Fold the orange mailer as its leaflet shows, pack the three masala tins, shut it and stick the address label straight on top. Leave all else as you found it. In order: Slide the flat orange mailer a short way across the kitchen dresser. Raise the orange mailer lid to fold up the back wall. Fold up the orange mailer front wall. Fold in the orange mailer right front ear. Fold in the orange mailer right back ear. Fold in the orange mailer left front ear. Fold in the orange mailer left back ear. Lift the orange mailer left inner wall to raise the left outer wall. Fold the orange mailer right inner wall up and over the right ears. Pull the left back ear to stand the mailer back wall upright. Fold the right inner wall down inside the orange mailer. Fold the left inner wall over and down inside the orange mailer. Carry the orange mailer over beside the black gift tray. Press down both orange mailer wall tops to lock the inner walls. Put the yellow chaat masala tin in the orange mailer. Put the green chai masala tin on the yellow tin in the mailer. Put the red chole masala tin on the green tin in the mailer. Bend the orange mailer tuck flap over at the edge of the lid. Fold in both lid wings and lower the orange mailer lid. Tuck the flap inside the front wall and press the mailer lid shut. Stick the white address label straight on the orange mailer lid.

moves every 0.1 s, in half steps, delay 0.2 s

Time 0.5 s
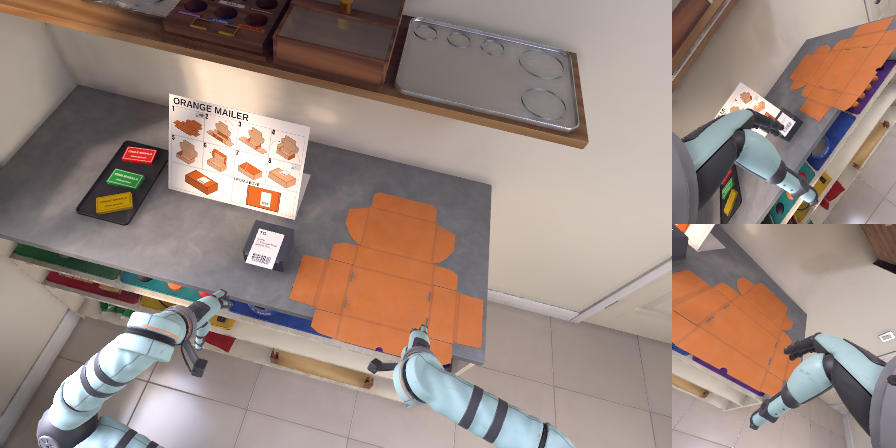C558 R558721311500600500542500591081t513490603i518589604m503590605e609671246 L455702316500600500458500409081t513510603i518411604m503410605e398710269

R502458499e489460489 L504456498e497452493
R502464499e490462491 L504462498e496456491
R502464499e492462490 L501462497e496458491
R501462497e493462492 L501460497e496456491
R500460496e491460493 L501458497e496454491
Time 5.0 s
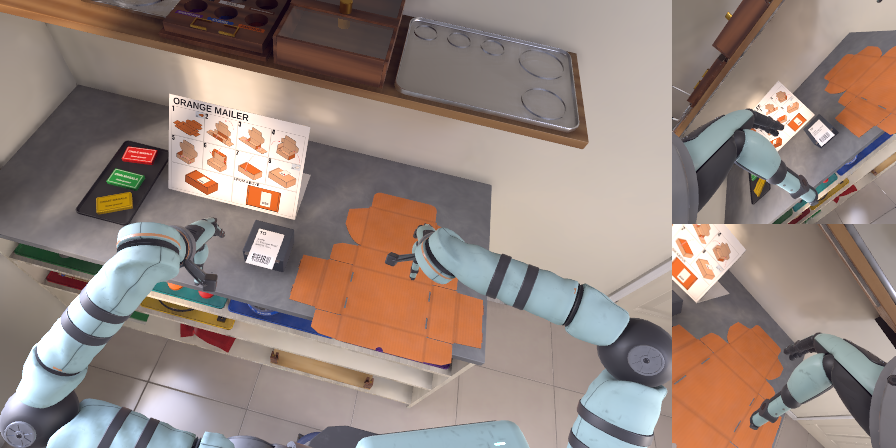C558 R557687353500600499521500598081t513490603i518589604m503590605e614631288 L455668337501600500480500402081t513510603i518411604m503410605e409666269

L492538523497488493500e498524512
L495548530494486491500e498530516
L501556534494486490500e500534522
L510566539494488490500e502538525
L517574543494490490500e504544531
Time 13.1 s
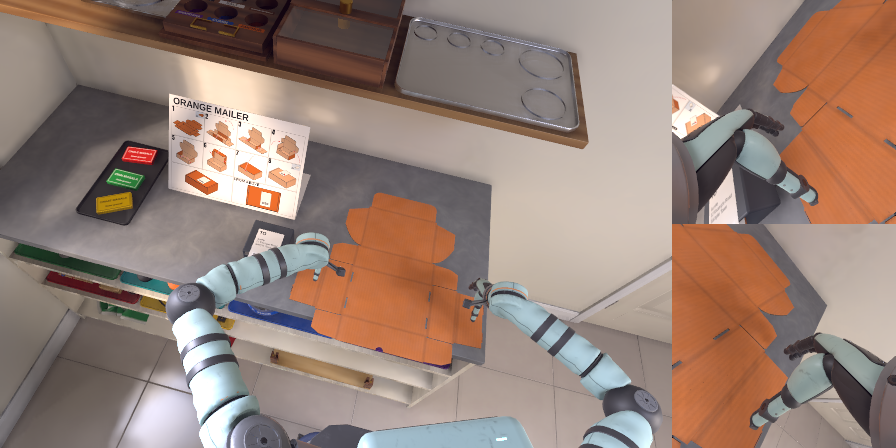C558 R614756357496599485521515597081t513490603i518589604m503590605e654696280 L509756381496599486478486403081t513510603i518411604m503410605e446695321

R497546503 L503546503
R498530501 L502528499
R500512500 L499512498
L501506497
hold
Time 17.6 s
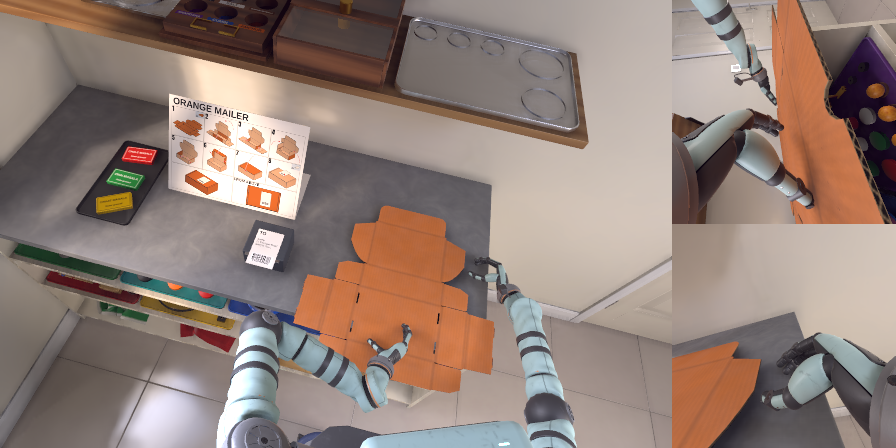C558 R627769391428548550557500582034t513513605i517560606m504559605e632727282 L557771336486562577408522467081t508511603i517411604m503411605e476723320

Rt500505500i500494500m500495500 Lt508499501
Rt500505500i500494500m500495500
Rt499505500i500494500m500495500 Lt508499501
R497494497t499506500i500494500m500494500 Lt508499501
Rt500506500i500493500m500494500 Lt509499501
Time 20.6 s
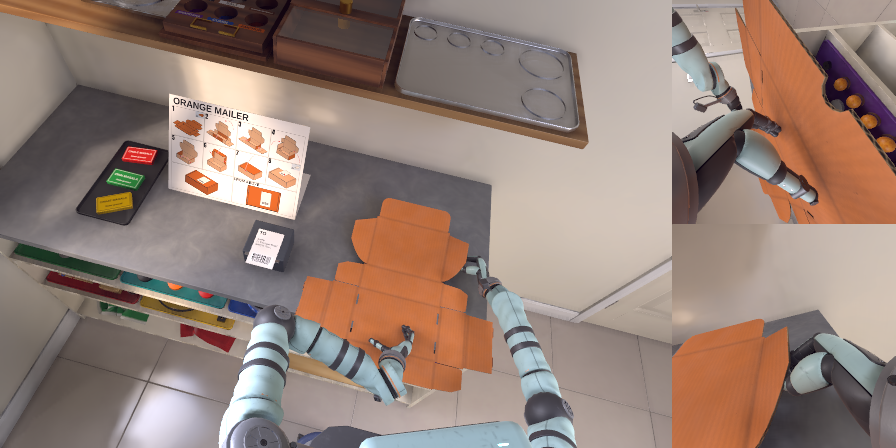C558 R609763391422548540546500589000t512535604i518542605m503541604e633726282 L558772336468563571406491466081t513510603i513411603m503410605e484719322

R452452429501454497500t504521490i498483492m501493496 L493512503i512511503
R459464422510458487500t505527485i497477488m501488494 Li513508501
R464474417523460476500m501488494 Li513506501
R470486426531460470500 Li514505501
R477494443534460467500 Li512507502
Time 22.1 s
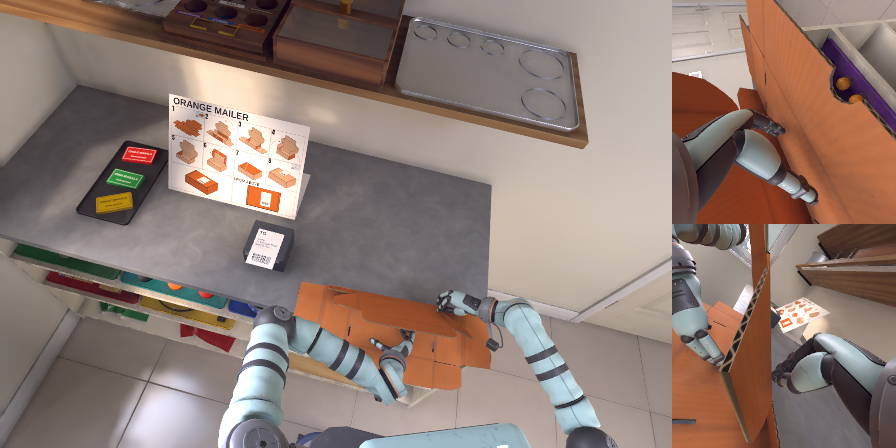C558 R589753348463592511424463554000t511540602i517538604m503539605e650725266 L558771336468563571407492465081t513510603i516418606m503410605e484719322

R503488514490510508500t501497500i502502501 Li515509502
R512472534477524522500t500497500i501502501m500502500 Li516507501
R516470539467532531500t500500499i501500500 Li517506500
R513478531464536534500i500498499m500497500 Li517505500
R509484529462538535500 Li517504500
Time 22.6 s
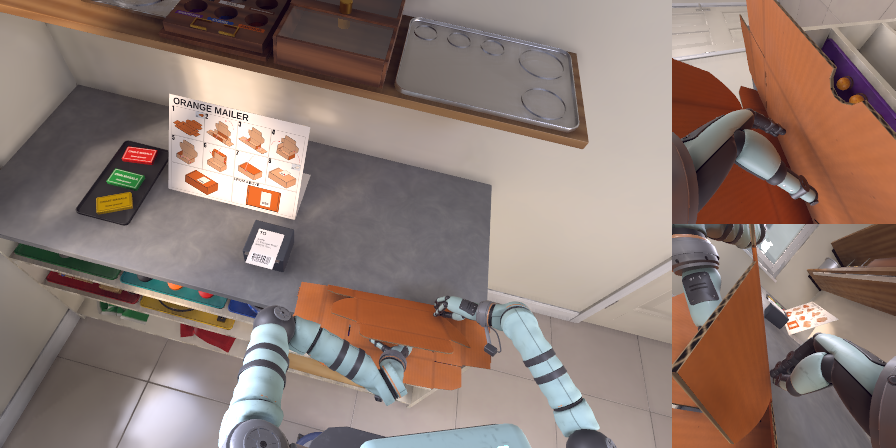C558 R589753348464592512424463554000t511537603i519541605m503541605e650725266 L558771336468563571407492465081t513510603i516419606m503410605e484719322

R511488528462540535500m500497500 Li518504500
R513492531464540534500t500501500
R514494535464538534500t501504499i499498499m501498499e499492509
R517496541462538535500t501506499i499499500m501500499
R519500546462540535500t502507498i499499499m501500498 Li518504500
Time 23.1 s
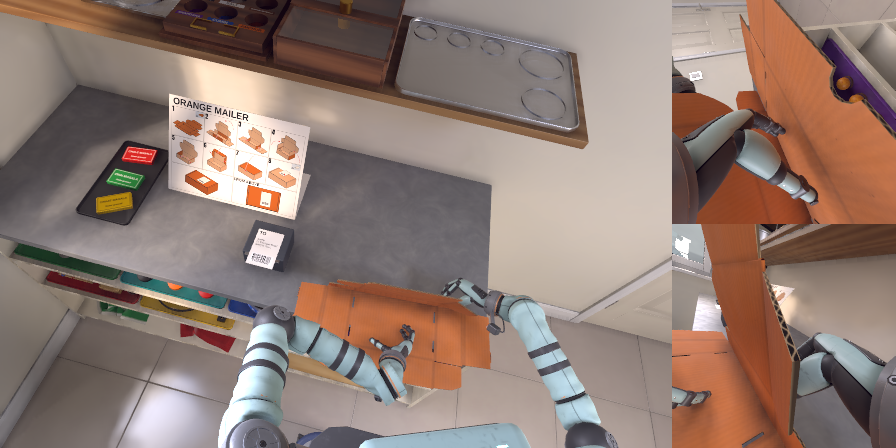C558 R591749357437577499461470587000t511536602i519538604m502539606e649724268 L558771336468563571407492465081t513510603i516418606m503410605e484719322

R529512560466538533500t502508498i499498499
R545524574471532529500t502508497i499496498m500497498
R568522555480522519500t503509497i499495498 Li518503499
R590512519490512508500t503510497i498495498m501496498
R604502496496506502500
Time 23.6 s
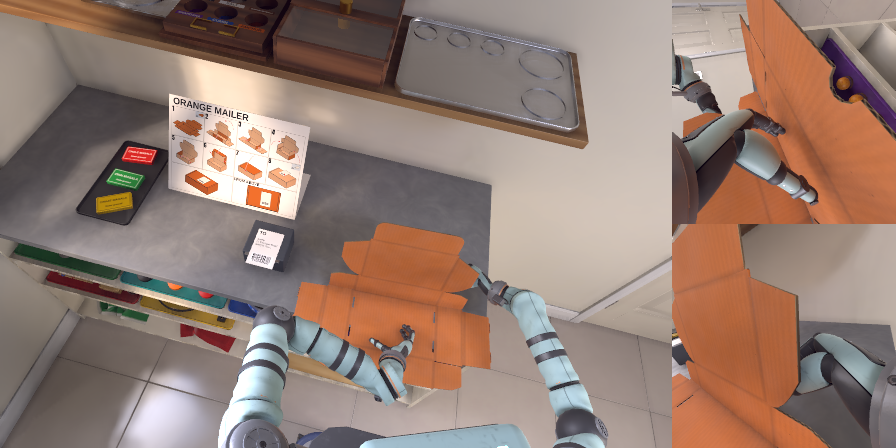C558 R599750372415553502500496600000t511538602i519538604m503541605e644723276 L558771336468563571407492465081t513510603i516418606m503410605e484719322

R605498487t503507498i498496498 Li517506501
R570498491t502501500i500499500m500498499 Li517507501
R524498497t502498500i501502500m500499499 Li517507501
Rt501498500
R498498501t501498500i501502501m500500499
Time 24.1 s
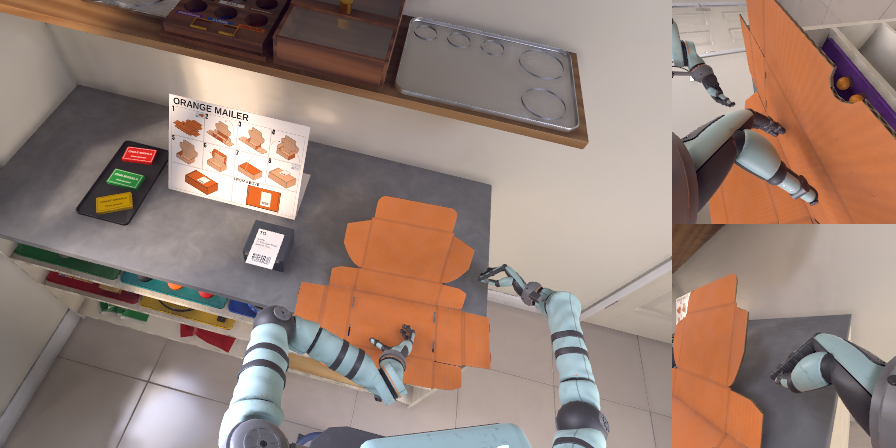C558 R623752373413550504506501600000t510539603i517539604m503542606e644719278 L558771336468562571407492465081t513510603i516418606m503410605e484719322

Rt501500500m500499500
Li517506500
R500500494503494492500t501498500i501501501m499500500 L492510501t500496501i507502501m500504500
R505502474511480474500t500489501i502509502m499510501 L491490504490502506500i503499500m500505500
R509504458516468459500t500477501i501522502m498523502 L491474510483502505500t500496501i501499500m500505500
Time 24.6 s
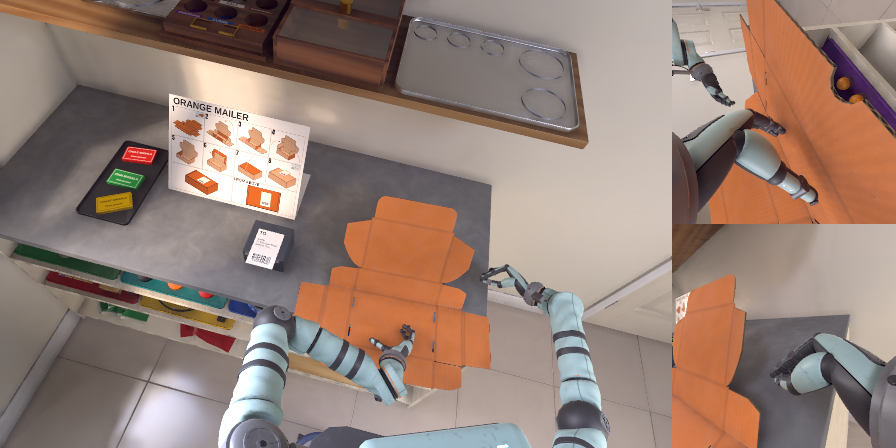C558 R624751372414550504506501600000t510538603i519541605m503543606e645719277 L558771336468563571407492465081t513510603i516418606m503410605e484719322

R510502451517462452500t500473501i502525502m500524500 L492468518476504499500t500493501i499503500m500501500
R509500447517462452500t501481500i501520499m501516498e531478476 L491474521471506492500t500499500i499499499m500501500
R506502446517462452500t501490500i499511498 L489482522470506491500
R503506445518460454500i498505498 L490486523470506491500
R497508441519458458500i498502499m501501500 L490490523469506489500
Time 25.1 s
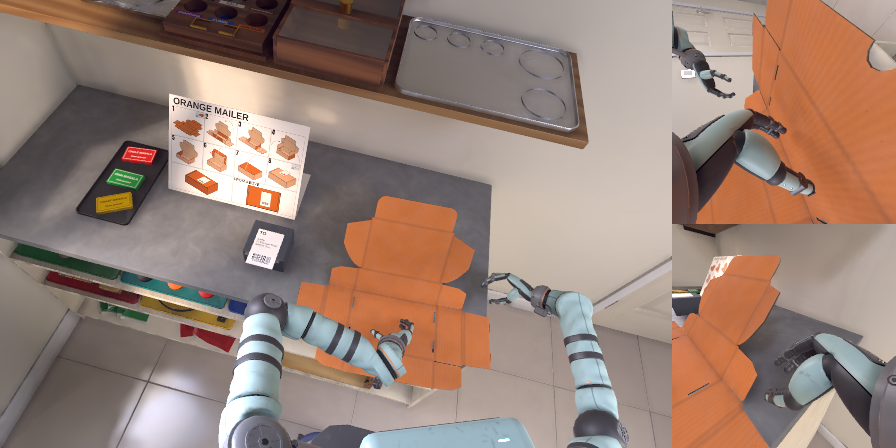C558 R627754362438578492476490597039t511513604i521564607m502566606e652716271 L557766340472574561405488470073t513503605i518419606m503415605e478711326

R487510436520456464500t501500500 L491490525469506489500e469460508
R476514430522450469500i499500500 L491492525469506489500
R469516424523446476500t501501501i499499500m500499500 L493494525469506489500
R466514421523446478500 L492494523469508489500
R463516420523446478500 L490496523469508489500
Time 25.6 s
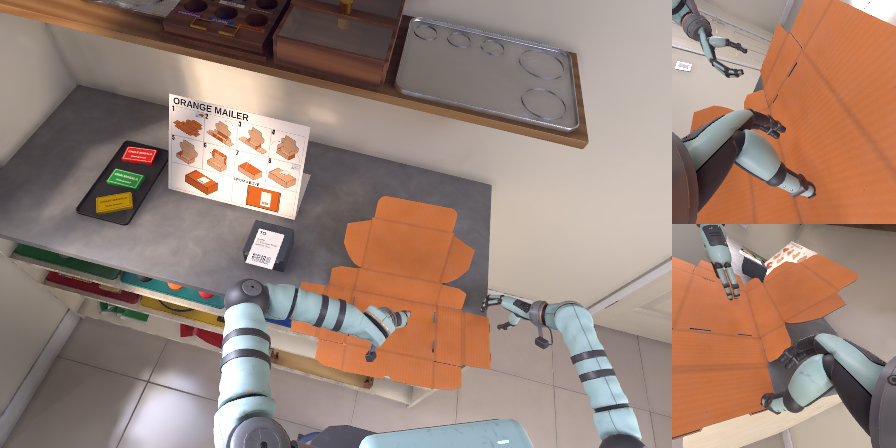C558 R626758345476597493435489575047t512510604i519569605m503569606e660715260 L555764346483591538403491479076t513505604i518416605m503416605e469701328

R465518419521446476500 L491500525469506489500
R461518421523450478500 L491504525471504488500
R452520418530458479500 L493516525474504489500
R437520415536468483500 L494526517479506491500
R426520420542480487500 L496528506489504494500
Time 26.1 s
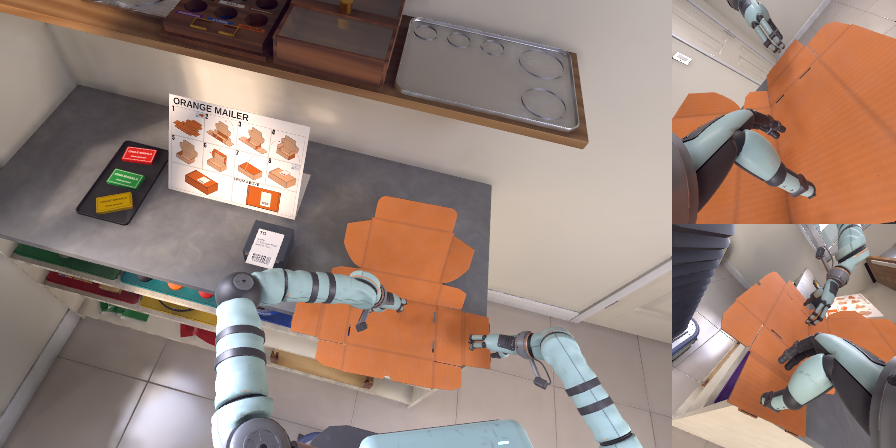C558 R618763324499600510405496532045t512510605i518568605m503568606e664718246 L553765353495599511401496486077t513505604i518416605m503416605e466695329

R419520423548490491500e468558401 L497528499
R415520424549492493500e448570389 L498524496
R413522434549496493500e422578387 L499514498
R405524459549504493500e384592396 L497512497
R399526481546512492500
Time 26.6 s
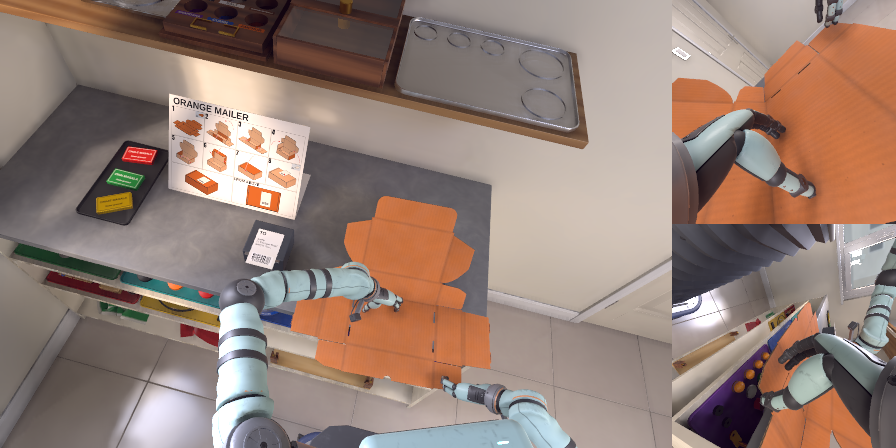C558 R598769303507586550401500513045t512510605i518568605m503568606e658730219 L553772355500600501401500489076t513505604i518416605m503416605e467701328

R396526495546516490500
R393526503539514490500 Lt500499500
R394528511527510493500
R406526530516506496500 Lm501500501
R431518558e420528548 Lm501500502
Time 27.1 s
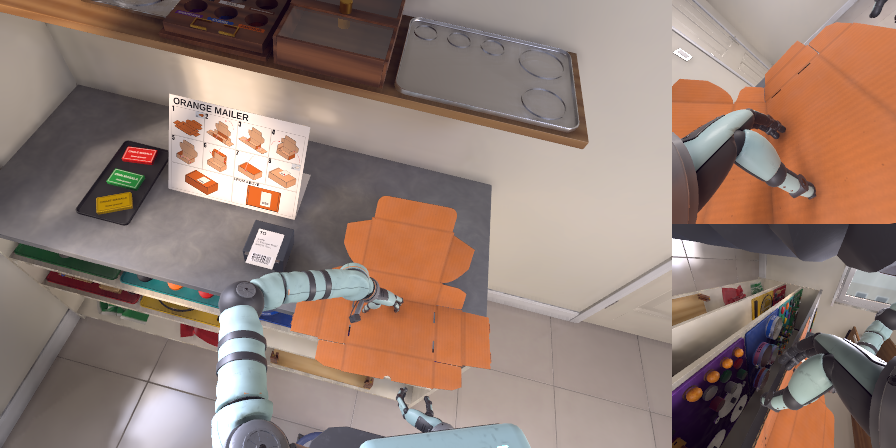C558 R571776298519557580403500523045t512510605i518568605m503568606e618751195 L553772355501600501401501489077t513505604i518416605m503416604e467702328

R458508567502498499500e455526564
R482500540e484514539
R496498512e497504514 Lm500501502
Rm500501500e502500504
Lt500500501
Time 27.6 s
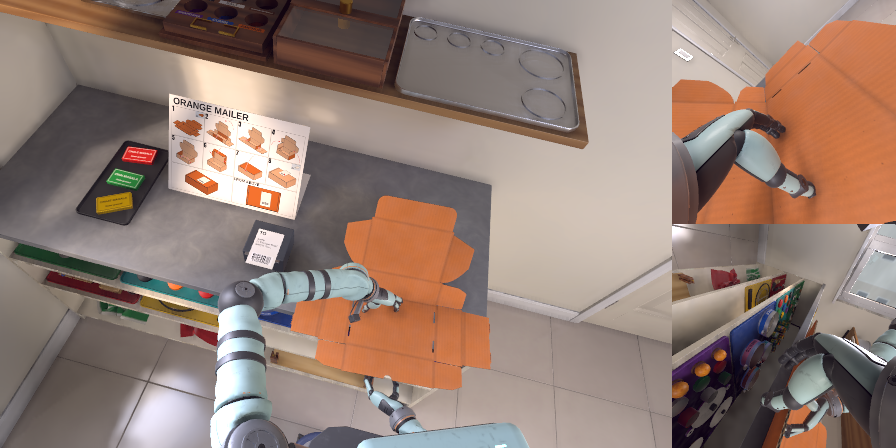C558 R554779310522549584403500525045t512510605i518568606m504568606e599757203 L553772355501600501401501489076t513505604i518416605m504416605e467702328

R501488502498502501500 L499512498498500505500
R499462503496502502500
R497438508493500503500e498506522 L497512497
R499430518487500505500e512514551
R504434531479502506500m498501499e515516580
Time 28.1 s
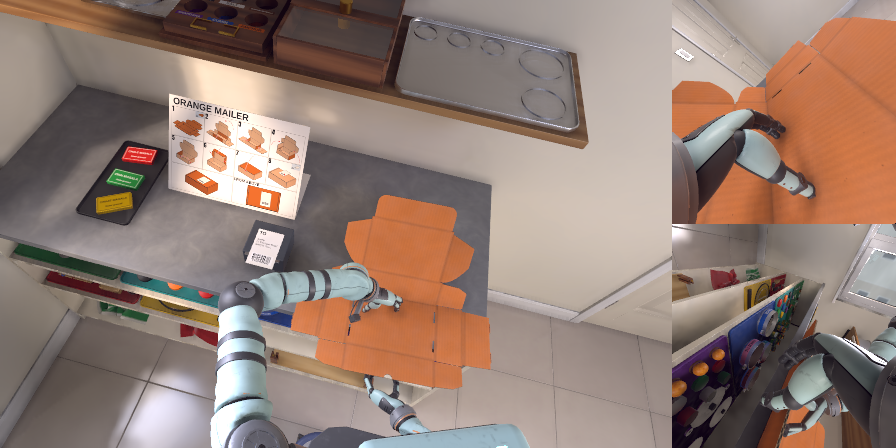C558 R554776310522551583403500526045t512510605i518568606m504568606e598757204 L553771355502600501401502488076t512505605i518416605m504416605e467702328

R507440545467502509500m498502499e511516612 Lt502499500
R508450557460500512500e510508636
R511464569456500514500m497502500e517494647 Lt503498500m501499500
R511478575456502514500e527478645
R512494577458502513500m497503501e539466633
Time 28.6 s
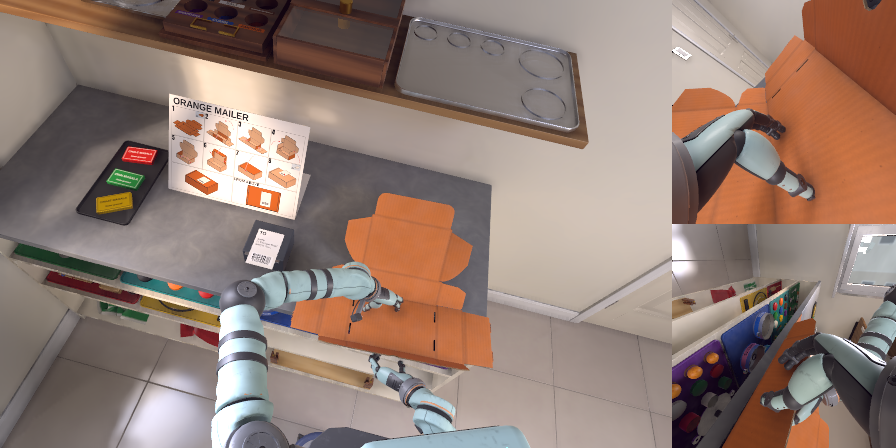C558 R555761318518571568403500525045t512510605i518568606m505567604e601760228 L553771355499600501401500488077t511506604i518416605m503417606e468701328

R513506564465502510500e540464603
R510502535481502506500e524476553
R505496496504502498500m499502502e520496501
R496494448531502492500e533514443 Lt499500500
R489500416550500486500e532526392
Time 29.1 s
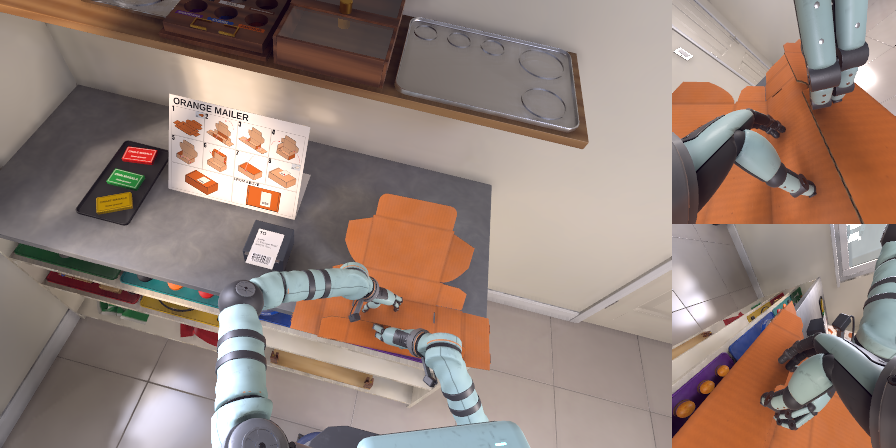C558 R557761334511590541403500525045t512510605i518568606m502568604e609753257 L553772356501600501401501488076t514505604i518416605m504415605e467701328

R493518408557500486500e528524361
R512528417551500488500m501499500e541508362 Lm500502501
R549524439533500491500m501498499e567484393 Lm500502502
R577520460516500496500m501498499e584466425
R588516473504498498500e591456448 Lm501502502
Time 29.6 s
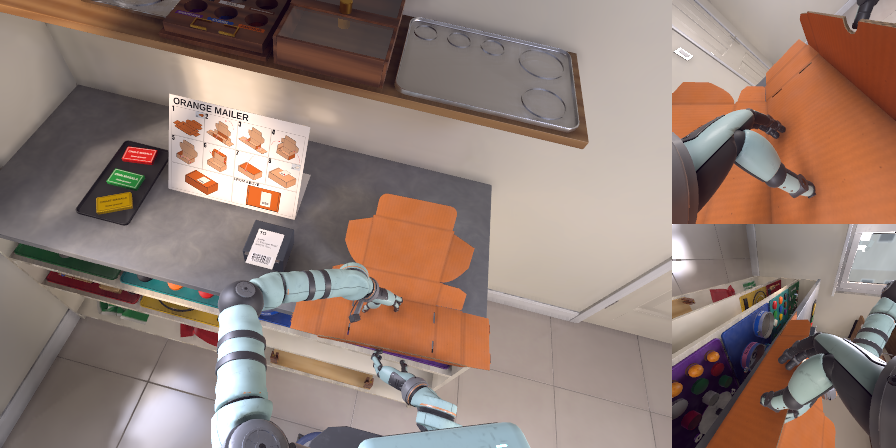C558 R556762317519568571404499526046t512510605i518568605m502570606e618757229 L553772355501600501401501488076t513505604i518416605m503415605e467702328

R591514480492498501500m501500500e595446474
R593512490476496505500e608430510
R594508498464494508500
R593508501460494508500 Lm501502501
R594508503458494508500
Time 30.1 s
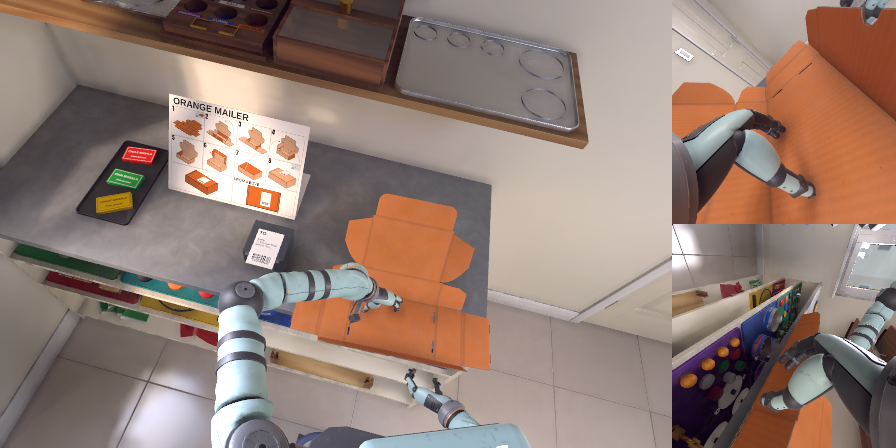C558 R581767308518566573403500524045t512510605i518568606m504568605e645743219 L553772355502600501401502488076t513505604i518416605m503416605e467702328

R594508503458496508500
R581504502466498507500e550400532 Lt500500501
R543500500483498505500 Lm501502502
R509498501
R497498499497500499500 Lt500499500
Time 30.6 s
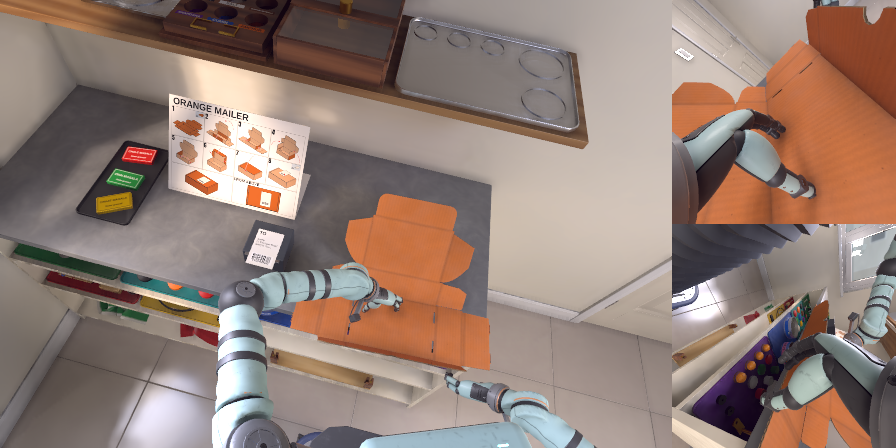C558 R606771307509589546402500519045t512510605i518568606m504568605e668713229 L553772356501600501401502488077t513506604i518416605m504417605e467702328

hold
hold
hold
hold
R499500503
hold
